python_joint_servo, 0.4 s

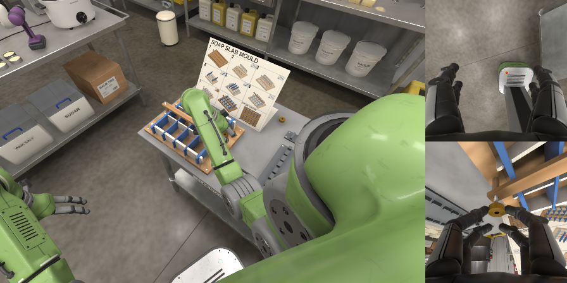R joints 6 -2 39 78 84 151 108, 472 -362 120, -9 -50 -86, 98 -18 0, 25, tips 18 -19 147, 18 22 147, -18 12 145, -18 -15 145. L joints 10 -17 72 59 118 150 -162, 477 268 128, 0 0 -100, 0 -100 0, 126, tips 18 74 147, 18 -74 147, -18 -74 147, -18 74 147. Torso joints 743. Base. Head -33 55. Camera 94 -39 770, 48 -31 -82, -55 -84 0
right.servo_j([0.097, -0.039, 0.687, 1.365, 1.462, 2.641, 1.882])
right.gripper.move(0.025)
right.move_thumb(0.018, -0.019, 0.147)
right.move_index(0.018, 0.022, 0.147)
right.move_middle(-0.018, 0.012, 0.145)
right.move_ring(-0.018, -0.015, 0.145)
left.servo_j([0.177, -0.303, 1.253, 1.032, 2.063, 2.617, -2.826])
left.gripper.move(0.126)
left.move_thumb(0.018, 0.074, 0.147)
left.move_index(0.018, -0.074, 0.147)
left.move_middle(-0.018, -0.074, 0.147)
left.move_ring(-0.018, 0.074, 0.147)
torso.move(0.743)
base.move(0.000, 0.000, 0.000)
head.move(-0.579, 0.964)

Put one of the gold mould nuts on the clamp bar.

right.servo_j([0.095, -0.031, 0.649, 1.379, 1.491, 2.611, 1.919])
right.gripper.move(0.010)
right.move_thumb(0.018, -0.014, 0.145)
right.move_index(0.018, 0.016, 0.145)
right.move_middle(-0.018, 0.012, 0.144)
right.move_ring(-0.018, -0.016, 0.145)
